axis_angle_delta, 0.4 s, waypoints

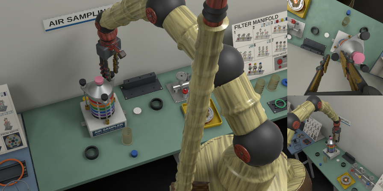R 605 434 260, 0 0 -100, -70 71 0, 39. Base. Camera -508 321 1500, 62 -1 -78, -2 -100 1

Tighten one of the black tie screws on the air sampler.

position: 0.0 0.0 0.0; rotation: 0.06 -0.04 -1.00 0.1; gripper: 1.8
base: 0.0 0.0 0.0
